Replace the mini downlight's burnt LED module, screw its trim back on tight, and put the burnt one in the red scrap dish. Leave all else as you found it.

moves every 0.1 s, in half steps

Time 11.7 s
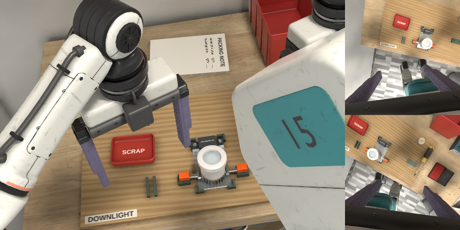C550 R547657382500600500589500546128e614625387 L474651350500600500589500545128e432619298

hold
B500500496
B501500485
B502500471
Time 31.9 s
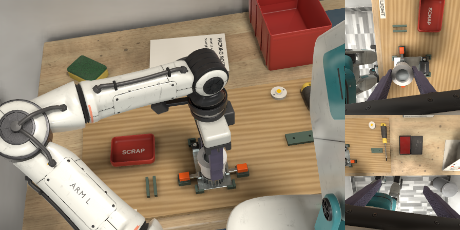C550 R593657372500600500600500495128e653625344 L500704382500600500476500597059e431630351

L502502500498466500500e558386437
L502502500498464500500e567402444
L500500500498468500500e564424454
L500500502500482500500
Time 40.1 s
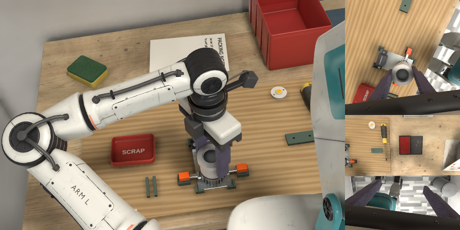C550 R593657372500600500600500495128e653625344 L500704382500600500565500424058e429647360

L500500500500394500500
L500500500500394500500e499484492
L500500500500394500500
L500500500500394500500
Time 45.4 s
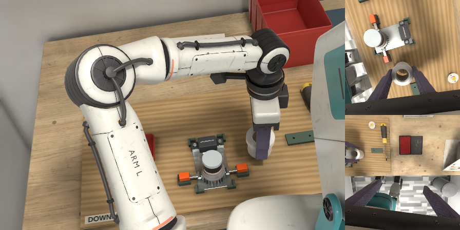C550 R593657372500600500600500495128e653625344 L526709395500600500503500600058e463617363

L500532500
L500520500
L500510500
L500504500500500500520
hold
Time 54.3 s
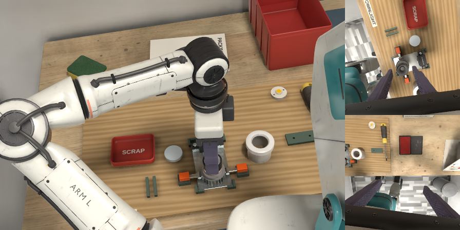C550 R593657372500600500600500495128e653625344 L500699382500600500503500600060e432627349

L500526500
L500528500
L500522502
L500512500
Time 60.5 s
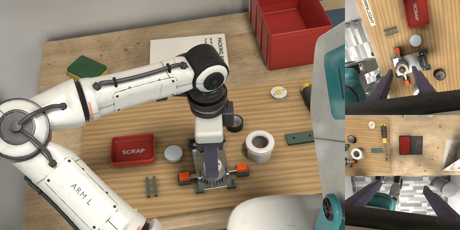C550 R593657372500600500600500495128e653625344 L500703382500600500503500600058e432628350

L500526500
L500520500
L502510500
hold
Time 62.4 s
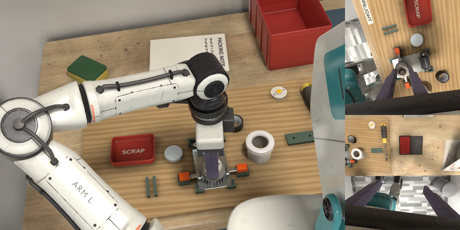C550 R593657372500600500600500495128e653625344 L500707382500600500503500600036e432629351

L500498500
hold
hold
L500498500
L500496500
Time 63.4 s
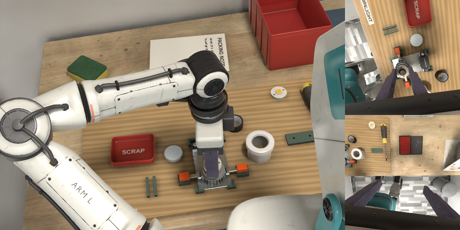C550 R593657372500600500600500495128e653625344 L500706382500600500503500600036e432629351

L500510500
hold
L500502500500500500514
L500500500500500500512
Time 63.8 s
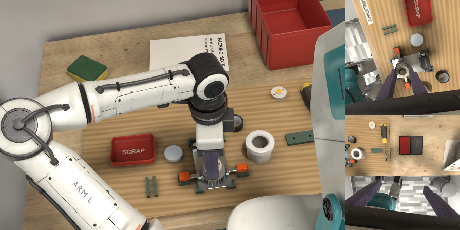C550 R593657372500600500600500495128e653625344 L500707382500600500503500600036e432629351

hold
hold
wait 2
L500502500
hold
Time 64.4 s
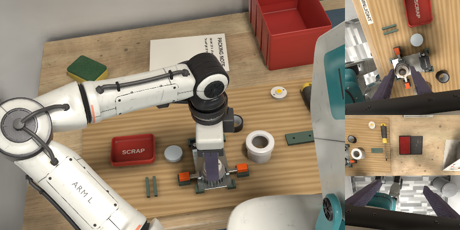C550 R593657372500600500600500495128e653625344 L500707382500600500503500600048e432629351

L500502500
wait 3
L500498500500500500460
L500498500500500500460
L500498500500500500460
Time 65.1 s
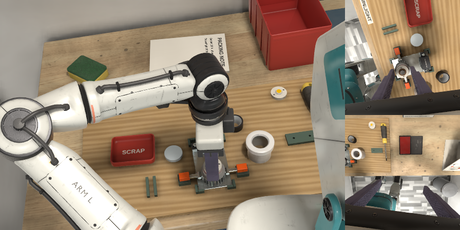C550 R593657372500600500600500495128e653625344 L500707382500600500503500600048e432630351

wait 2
L500500500500500500490
L500500500500500500490
L500500500500500500490
hold
L500498500
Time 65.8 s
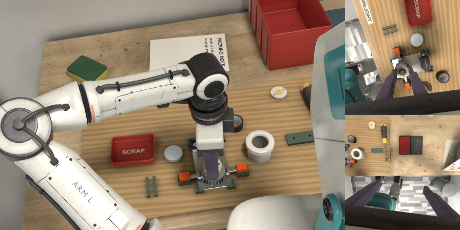C550 R593657372500600500600500495128e653625344 L500707382500600500503500600036e432629351

hold
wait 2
L500498500
hold
L500496500
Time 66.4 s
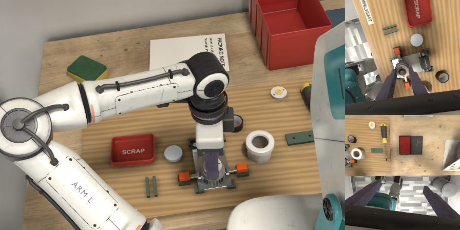C550 R593657372500600500600500495128e653625344 L500706382500600500503500600036e432629351

L500494500
hold
hold
hold
L500504500
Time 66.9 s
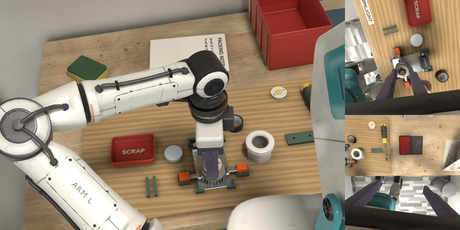C550 R593657372500600500600500495128e653625344 L500706382500600500503500600036e432629351

L500508500
hold
L500502500500500500514
L500502500500500500513
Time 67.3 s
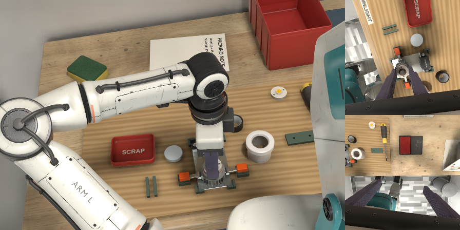C550 R593657372500600500600500495128e653625344 L500707382500600500503500600036e432630351

hold
L500500500
hold
L500502500
L500504500
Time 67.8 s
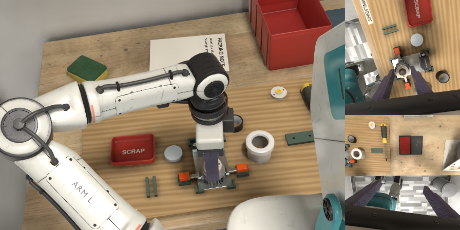C550 R593657372500600500600500495128e653625344 L500707382500600500503500600049e432630351

L500504500
hold
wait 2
L500498500
hold
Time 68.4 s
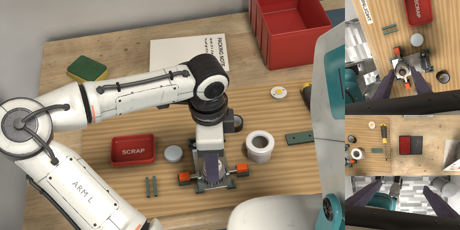C550 R593657372500600500600500495128e653625344 L500707382500600500503500600049e432630351

L500498500500500500484
L500498500
L500496500
hold
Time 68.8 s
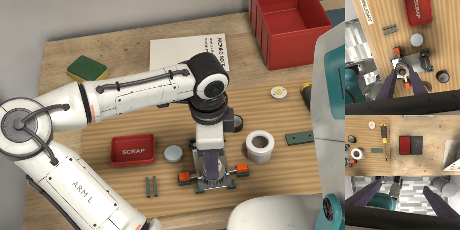C550 R593657372500600500600500495128e653625344 L500707382500600500503500600037e432630351

L500498500
L500498500
L500496500
hold
L500498500
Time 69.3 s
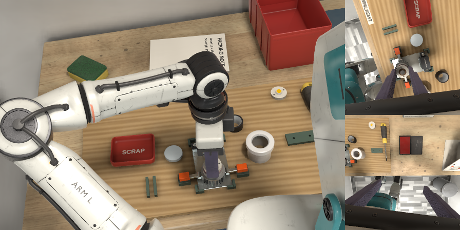C550 R593657372500600500600500495128e653625344 L500706382500600500503500600037e432629351

L500498500
L500496500
hold
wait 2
L500502500500500500509
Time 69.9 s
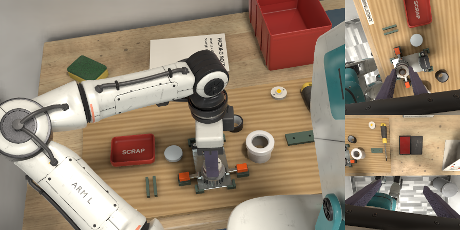C550 R593657372500600500600500495128e653625344 L500706382500600500503500600037e432629351

L500504500
hold
hold
L500500500500500500509
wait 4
L500502500
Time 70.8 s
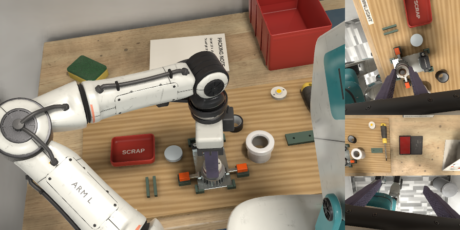C550 R593657372500600500600500495128e653625344 L500706382500600500503500600037e432630351

L500504500
L500504500500500500509
L500502500500500500514
L500500500500500500506
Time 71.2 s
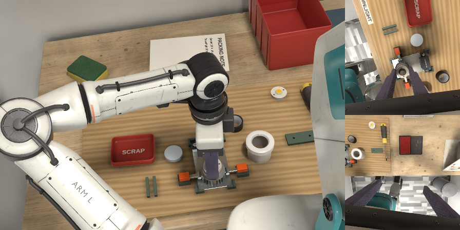C550 R593657372500600500600500495128e653625344 L500707382500600500503500600037e432630351

hold
hold
L500500500500500500497
hold
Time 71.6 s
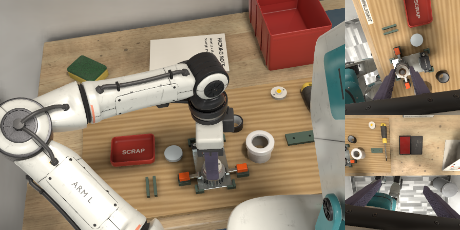C550 R593657372500600500600500495128e653625344 L500707382500600500503500600043e432630351

hold
hold
L500500500500500500497
hold
hold
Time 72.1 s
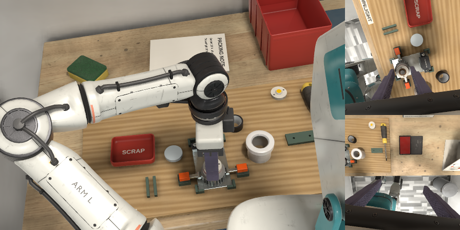C550 R593657372500600500600500495128e653625344 L500707382500600500503500600047e432630351

L500500500500500500509
L500498500500500500497
hold
hold
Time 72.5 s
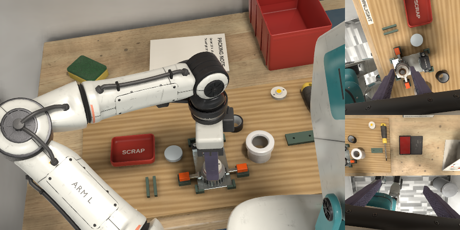C550 R593657372500600500600500495128e653625344 L500707382500600500503500600047e432630351

hold
hold
L500500500500500500497
hold
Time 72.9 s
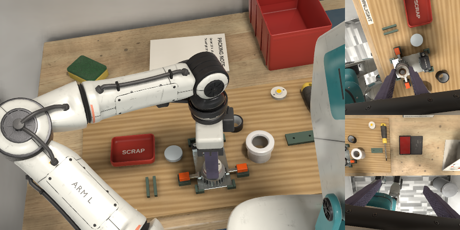C550 R593657372500600500600500495128e653625344 L500707382500600500503500600039e432630351

L500500500500500500497
hold
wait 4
L500498500
hold
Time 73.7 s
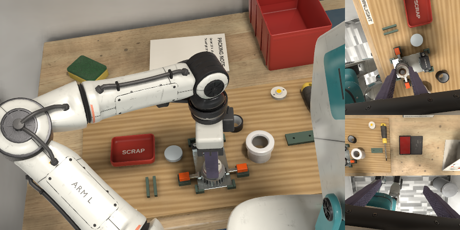C550 R593657372500600500600500495128e653625344 L500706382500600500503500600037e432630351

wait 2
L500498500
hold
L500496500
L500494500
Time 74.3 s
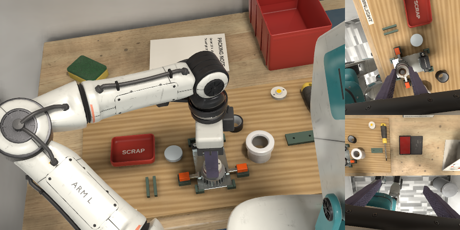C550 R593657372500600500600500495128e653625344 L500706382500600500503500600037e432630351

hold
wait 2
L500500500500500500497
L500498500
hold
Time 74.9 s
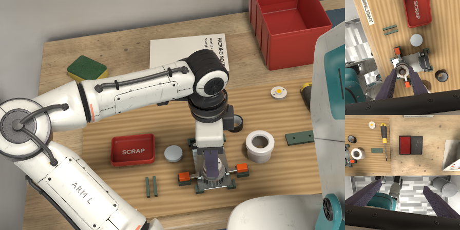C550 R593657372500600500600500495128e653625344 L500705382500600500503500600037e432629351

L500498500500498500500
L500500500500492500500
L500500500500486500500
L500500500500484500500
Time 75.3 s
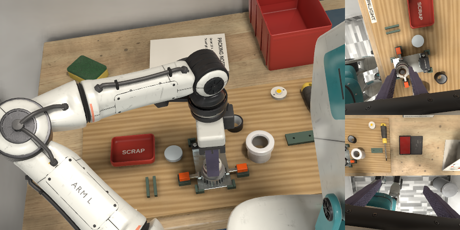C550 R593657372500600500600500495128e653625344 L500705382500600500495500600037e432629351

L500500500500484500500
L500500500500484500500e505490494
L500500500500484500500
L500500500502490500500
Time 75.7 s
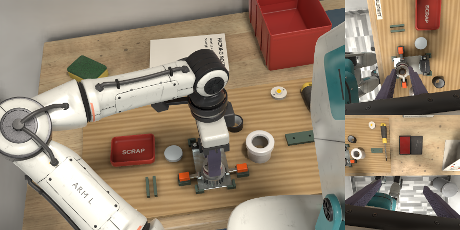C550 R593657372500600500600500495128e653625344 L500705382500600500484500599037e433628350

hold
L500500500500500500500
hold
L500498500500500500496
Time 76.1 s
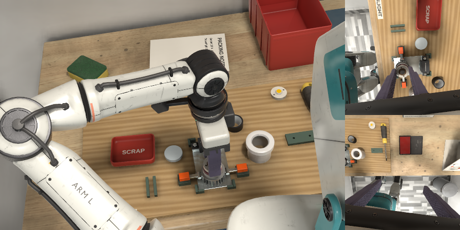C550 R593657372500600500600500495128e653625344 L500705382500600500483500599037e433627350

L500488500
L498480502500502500500
L481476508500518500500
L460478518500536500500
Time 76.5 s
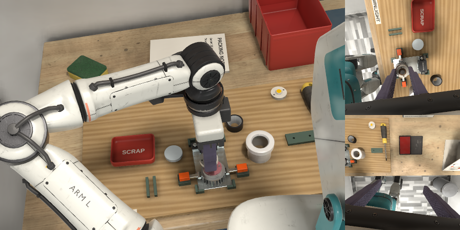C550 R593657372500600500600500495128e653625344 L497701383500600500493500600037e431628348

L433488530500560500505
L412498538498578502500
L404500543500586502500e458546476
L404500543500588500500e464540475
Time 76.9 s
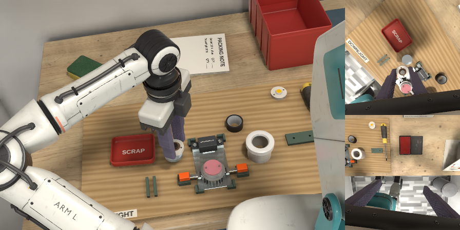C550 R593657372500600500600500495128e653625344 L478700391501600500549500587037e422638344

L402500543502588502500e470538477
L402504543502588502500e478536482
L412514538502580502500e483530486
L429526532502566502500
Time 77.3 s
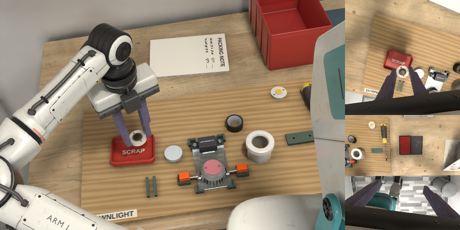C550 R593657372500600500600500495128e653625344 L458702400501600500591499542037e416646339

L456540520502540502500
L483544509500516502500
L498528502
L502510500
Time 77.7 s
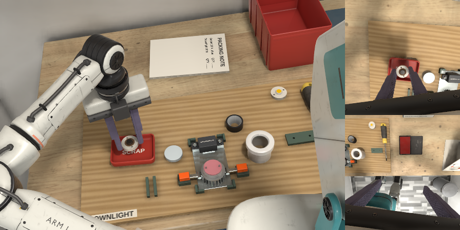C550 R593657372500600500600500495128e653625344 L455709402500600499595500531037e415650339

hold
L500500500
L500502500
L502514498
L506528497
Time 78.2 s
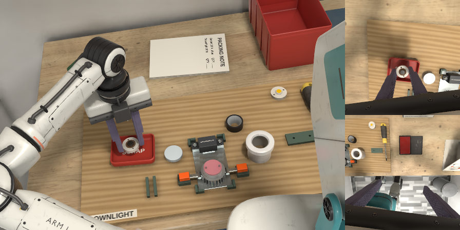C550 R593657372500600500600500495128e653625344 L455711401500600500595500531037e415650339

L504530498
L502522500
L502512500
L500504500500500500514
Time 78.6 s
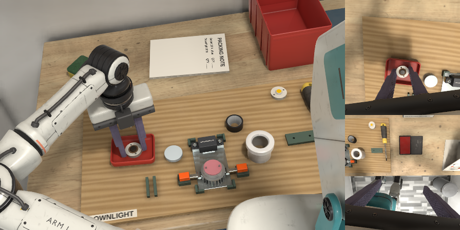C550 R593657372500600500600500495128e653625344 L456715401500600500595500531037e414652339

L500500500500500500512
hold
hold
hold
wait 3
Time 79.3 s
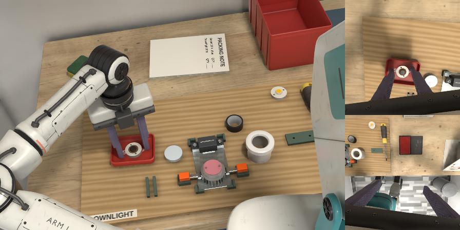C550 R593657372500600500600500495128e653625344 L456715401500600500595500531049e414652339

L504476502
L514454505500500500509
L543460516e524464528
L572480531e540456550
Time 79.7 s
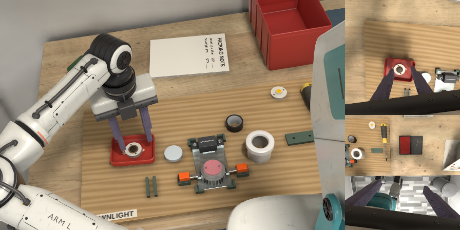C550 R593657372500600500600500495128e653625344 L460708403500600500595500531058e417648342

L589492538e550462563
L595498539e556470565
L595500539e563470562
L595500539
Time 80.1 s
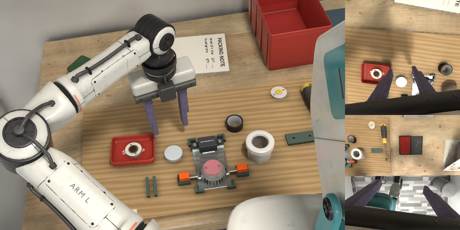C550 R593657372500600500600500495128e653625344 L480707411500600499595501531058e430640356

L595500539
L595500539
L595500539
L595500541e584490546
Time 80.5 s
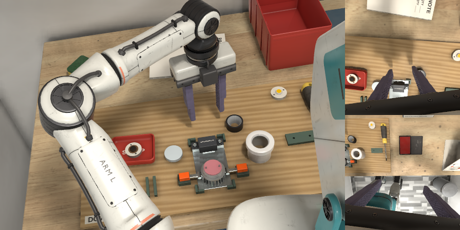C550 R593657372500600500600500495128e653625344 L498707419500600499595501531058e446637369

L595500541
L595500539
L595502539
L595500541
